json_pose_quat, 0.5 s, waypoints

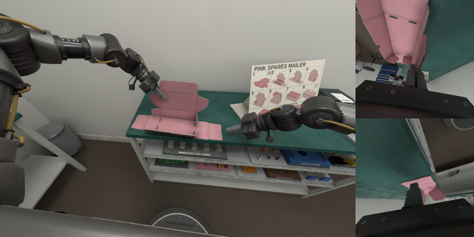R 514 -202 38, 24 66 -71, -96 29 -6, 0. L 607 126 143, -4 -64 -77, 100 -6 0, 2. Base. Head 6 46. Camera 130 8 485, 70 7 -71, 11 -99 0
{"right": {"position": [0.514, -0.202, 0.038], "rotation": [0.319, -0.560, 0.737, 0.204], "gripper": 0.000}, "left": {"position": [0.607, 0.126, 0.143], "rotation": [0.236, 0.685, 0.643, -0.248], "gripper": 0.002}, "base": [0.000, 0.000, 0.000], "head": [0.107, 0.796]}

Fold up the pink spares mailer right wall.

{"right": {"position": [0.516, -0.189, 0.037]}, "left": {"position": [0.607, 0.148, 0.143], "rotation": [0.283, 0.663, 0.624, -0.302], "gripper": 0.000}}
